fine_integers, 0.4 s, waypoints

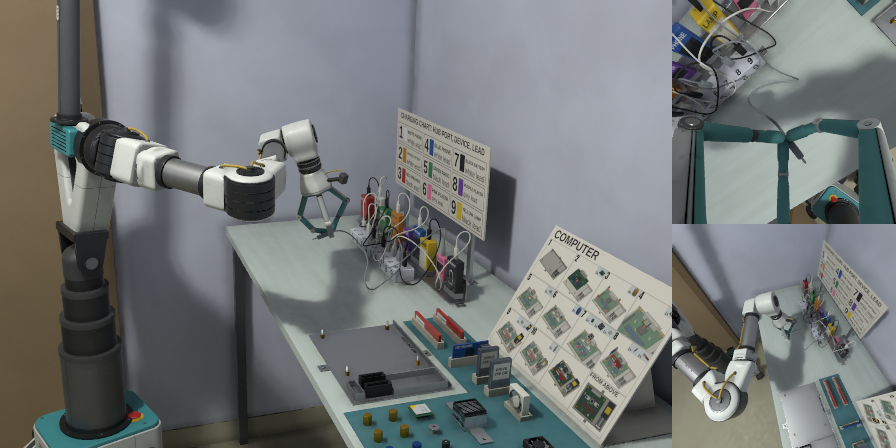R 532 -371 121, 27 -10 -96, -96 -3 -27, 2, tips 0 -6 166, 9 5 168, -6 2 166. Base. Camera -624 -1906 796, 58 76 -31, 80 -60 1
53219,-37144,12110,-21375,20949,-4018,219,0,-586,16627,863,519,16752,-613,230,16623,0,0,0

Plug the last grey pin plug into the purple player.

62704,-35515,16650,-19960,18975,-8373,45,0,-330,16498,353,198,16501,-304,207,16490,5,1,0
